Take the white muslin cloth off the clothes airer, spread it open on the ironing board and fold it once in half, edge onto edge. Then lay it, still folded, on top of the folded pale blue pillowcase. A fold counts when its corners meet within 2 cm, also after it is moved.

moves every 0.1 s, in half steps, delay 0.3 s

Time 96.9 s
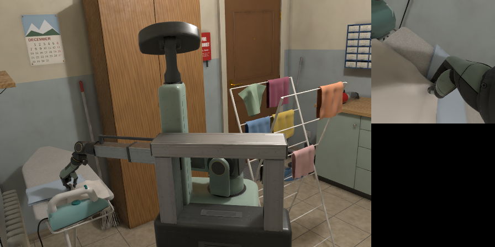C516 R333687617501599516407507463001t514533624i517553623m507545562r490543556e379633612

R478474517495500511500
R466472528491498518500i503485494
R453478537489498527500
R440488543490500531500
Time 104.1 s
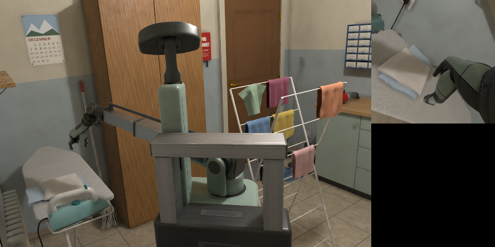C516 R339642652487596523412499453043t514507624i515587626m506544575r490540566e389597642

hold
hold
hold
hold
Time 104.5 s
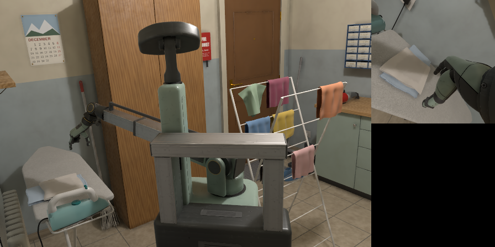C516 R340641652488597523412500453054t514500624i515594626m506544575r490540566e389596642

hold
hold
hold
hold
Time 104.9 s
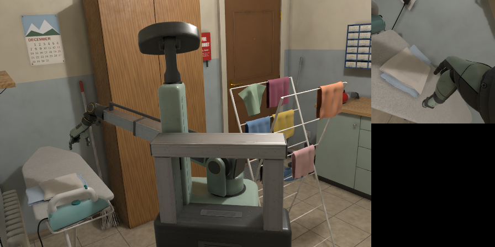C516 R340641652488597523412500453054t514500624i515594626m506544575r490540566e389596642

hold
hold
hold
hold
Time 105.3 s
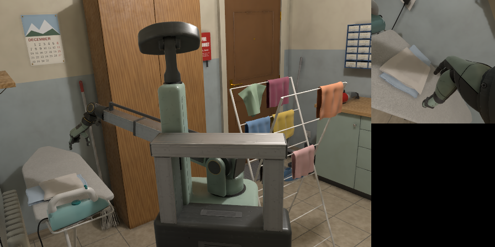C516 R340641652488597523412500453054t514500624i515594626m506544575r490540566e389596642

hold
hold
hold
hold
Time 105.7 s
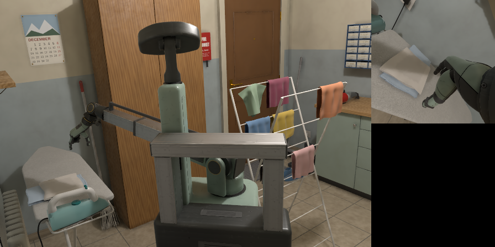C516 R340641652488597523412500453054t514500624i515594626m506544575r490540566e389596642

done
